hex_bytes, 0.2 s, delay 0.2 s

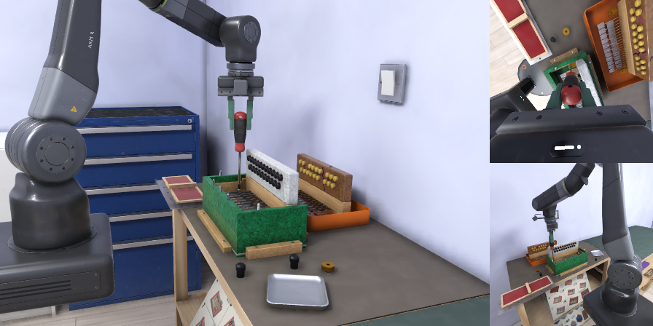R -9 156 1076, 0 100 0, 100 0 0, 31. Base. Camera 387, 0 23 97, 100 -1 0

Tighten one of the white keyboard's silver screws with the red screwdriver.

7F17F68007F680DD26CBD800800800
